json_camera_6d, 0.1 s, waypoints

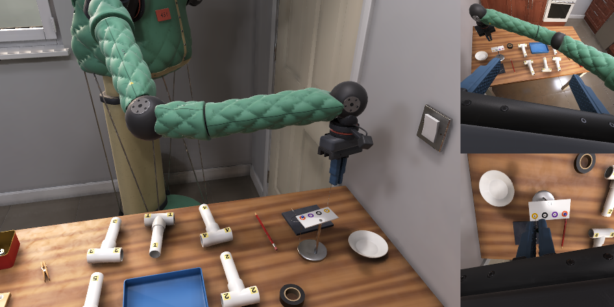R 273 66 948, -2 92 38, -84 19 -50, 6. L 15 -601 1178, -13 87 -48, -99 -7 15, 110. Camera 1590, 0 -86 -51
{"right": {"position": [0.273, 0.066, 0.948], "rotation": [0.537, 0.335, -0.774, -0.843, 0.186, -0.504], "gripper": 0.006}, "left": {"position": [0.015, -0.601, 1.178], "rotation": [-0.096, -0.490, -0.866, -0.987, -0.066, 0.146], "gripper": 0.110}}

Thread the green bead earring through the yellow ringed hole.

{"right": {"position": [0.273, 0.072, 0.952], "rotation": [0.536, 0.330, -0.777, -0.844, 0.186, -0.504], "gripper": 0.005}, "left": {"position": [0.016, -0.602, 1.178], "rotation": [-0.096, -0.491, -0.866, -0.987, -0.065, 0.147], "gripper": 0.110}}
